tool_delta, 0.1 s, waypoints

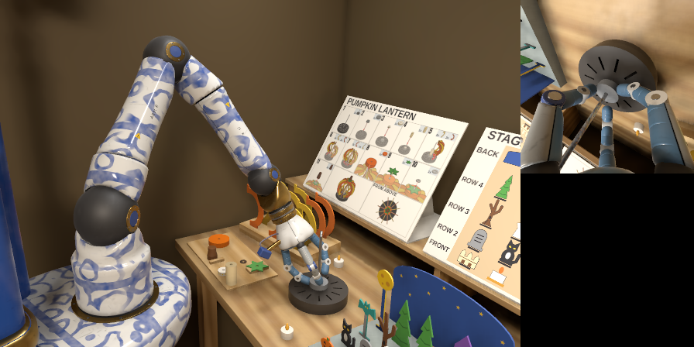R 130 559 909, 47 86 -19, -7 26 96, 35, tips 0 -26 146, 22 12 146, -23 13 146. Base. Camera 616, 0 33 95, 100 -1 0

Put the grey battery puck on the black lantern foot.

R519512475500500500501t500500500i501501500m499499500 B500500500
